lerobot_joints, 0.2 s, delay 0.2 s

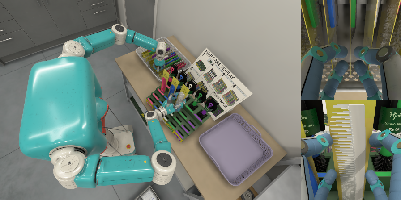R joints 80 31 -102 101 -23 -67 -103, 568 -1 214, 91 42 -5, 26 -64 -72, 63, tips 0 -38 123, 38 0 123, 0 39 123, -38 0 123. L joints 62 52 -71 65 -95 75 0, 549 372 50, 0 -1 -100, 91 -42 0, 15, tips 0 15 123, 15 0 123, 0 -14 123, -15 0 123. Torso joints 504. Base. Camera 276 -353 981, 14 44 -89, 97 -23 4
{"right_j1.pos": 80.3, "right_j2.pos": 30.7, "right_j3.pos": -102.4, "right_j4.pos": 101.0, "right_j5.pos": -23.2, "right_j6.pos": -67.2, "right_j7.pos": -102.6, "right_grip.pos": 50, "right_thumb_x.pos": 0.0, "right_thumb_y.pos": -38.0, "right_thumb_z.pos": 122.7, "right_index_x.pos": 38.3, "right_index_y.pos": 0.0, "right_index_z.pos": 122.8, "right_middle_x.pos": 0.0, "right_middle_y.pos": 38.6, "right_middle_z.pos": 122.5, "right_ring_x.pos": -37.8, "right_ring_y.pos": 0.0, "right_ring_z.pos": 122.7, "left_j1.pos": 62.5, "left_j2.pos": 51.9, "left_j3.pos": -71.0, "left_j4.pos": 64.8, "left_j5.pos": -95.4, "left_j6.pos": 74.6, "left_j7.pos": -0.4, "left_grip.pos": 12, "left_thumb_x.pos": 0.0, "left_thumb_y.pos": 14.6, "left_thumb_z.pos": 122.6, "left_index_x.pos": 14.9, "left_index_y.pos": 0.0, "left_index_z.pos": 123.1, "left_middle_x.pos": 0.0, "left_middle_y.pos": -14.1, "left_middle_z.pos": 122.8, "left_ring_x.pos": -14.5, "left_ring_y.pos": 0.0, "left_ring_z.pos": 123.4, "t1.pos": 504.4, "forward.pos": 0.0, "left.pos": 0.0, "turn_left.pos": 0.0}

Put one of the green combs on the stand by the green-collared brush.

{"right_j1.pos": 78.7, "right_j2.pos": 29.7, "right_j3.pos": -103.2, "right_j4.pos": 98.8, "right_j5.pos": -25.7, "right_j6.pos": -66.5, "right_j7.pos": -101.5, "right_grip.pos": 38, "right_thumb_x.pos": 0.0, "right_thumb_y.pos": -16.0, "right_thumb_z.pos": 115.7, "right_index_x.pos": 6.4, "right_index_y.pos": 0.0, "right_index_z.pos": 111.2, "right_middle_x.pos": 0.0, "right_middle_y.pos": 6.8, "right_middle_z.pos": 111.0, "right_ring_x.pos": -6.3, "right_ring_y.pos": 0.0, "right_ring_z.pos": 111.1, "left_j1.pos": 62.6, "left_j2.pos": 51.8, "left_j3.pos": -71.0, "left_j4.pos": 64.2, "left_j5.pos": -95.3, "left_j6.pos": 74.6, "left_j7.pos": -0.7, "left_grip.pos": 6, "left_thumb_x.pos": 0.0, "left_thumb_y.pos": 11.1, "left_thumb_z.pos": 123.6, "left_index_x.pos": 10.4, "left_index_y.pos": 0.0, "left_index_z.pos": 123.1, "left_middle_x.pos": 0.0, "left_middle_y.pos": -9.5, "left_middle_z.pos": 123.4, "left_ring_x.pos": -9.5, "left_ring_y.pos": 0.0, "left_ring_z.pos": 123.4, "t1.pos": 504.4, "forward.pos": -0.1, "left.pos": 0.0, "turn_left.pos": 0.0}
